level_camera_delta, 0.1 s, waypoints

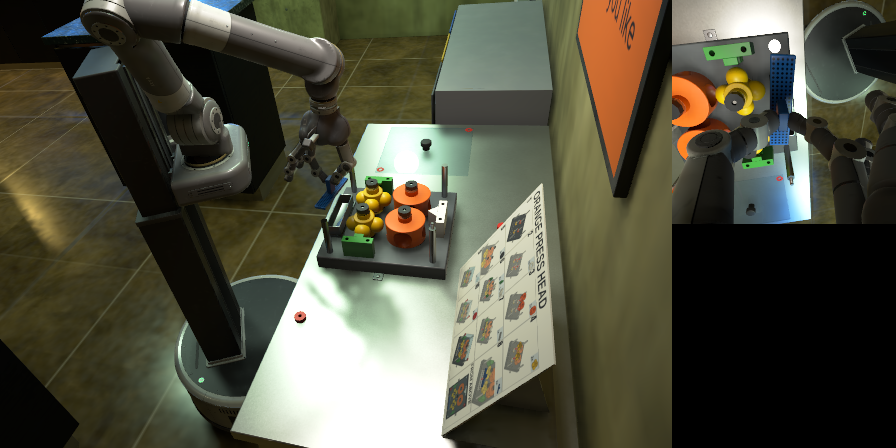R -106 643 971, -8 100 1, -90 -8 42, 5, tips 0 -16 175, 30 94 176, 0 12 177, -30 98 175. Base. Camera 863, -9 63 77, 99 14 0

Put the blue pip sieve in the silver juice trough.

R506523541501486501495t500525487i500500501m500462477r500501500 B500500501
